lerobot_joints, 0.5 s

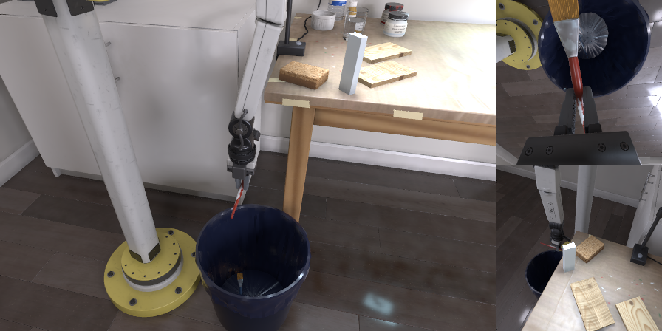R joints -21 103 91 -1 -14 -84, 340 91 534, -1 0 -100, 96 29 0, 10. Camera 658 -453 1109, -38 68 -63, 87 48 0
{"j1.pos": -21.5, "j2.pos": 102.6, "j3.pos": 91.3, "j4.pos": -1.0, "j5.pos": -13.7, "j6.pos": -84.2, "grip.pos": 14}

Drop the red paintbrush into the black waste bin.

{"j1.pos": -14.7, "j2.pos": 122.0, "j3.pos": 58.6, "j4.pos": -4.2, "j5.pos": -0.6, "j6.pos": -87.7, "grip.pos": 0}
